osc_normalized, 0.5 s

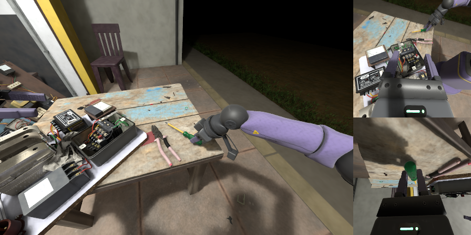R 490 -98 582, 33 39 -86, -75 66 1, 20. L 465 298 777, 35 -87 -34, -93 -37 0, 55. Camera 224 -6 935, 73 -6 -68, -8 -100 0

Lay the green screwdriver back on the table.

[-0.001, 0.002, -0.058, -0.012, 0.001, 0.011, 0.99, -0.003, 0.001, 0.001, 0.000, 0.000, 0.000, -0.62]
